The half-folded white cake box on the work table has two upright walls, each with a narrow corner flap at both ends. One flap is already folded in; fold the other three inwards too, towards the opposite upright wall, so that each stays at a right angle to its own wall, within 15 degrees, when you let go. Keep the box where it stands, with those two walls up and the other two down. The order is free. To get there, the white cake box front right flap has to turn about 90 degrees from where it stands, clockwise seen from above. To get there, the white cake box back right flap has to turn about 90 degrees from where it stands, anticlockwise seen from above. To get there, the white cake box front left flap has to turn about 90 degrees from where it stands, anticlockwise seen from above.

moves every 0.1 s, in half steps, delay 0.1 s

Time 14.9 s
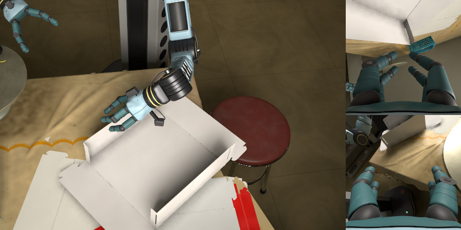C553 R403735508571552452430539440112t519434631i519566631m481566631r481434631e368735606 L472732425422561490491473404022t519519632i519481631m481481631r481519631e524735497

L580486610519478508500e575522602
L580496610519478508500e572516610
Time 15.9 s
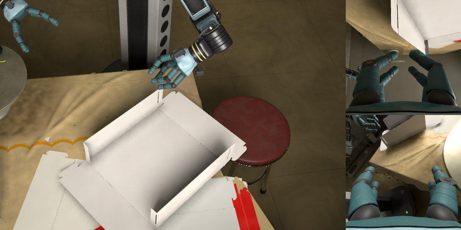C553 R403735508571552452430539440112t519434631i519566631m481566631r481434631e368735606 L502735466422558477526496404022t519519632i519481631m481481631r481519631e542741546

L515512517504496501500
hold
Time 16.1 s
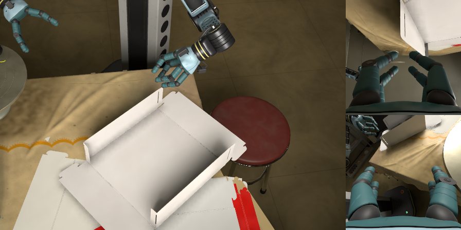C553 R403735508571552452430539440112t519434631i519566631m481566631r481434631e369735606 L504737470422557476529499404022t519519632i519481631m481481631r481519631e541740551

L502502504
hold
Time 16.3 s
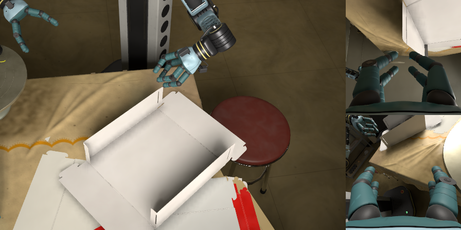C553 R403735508571552452430539440112t519434631i519566631m481566631r481434631e369735606 L505738470422557475530500405022t519519632i519481631m481481631r481519631e541740552

hold
hold
L494514501500504500500
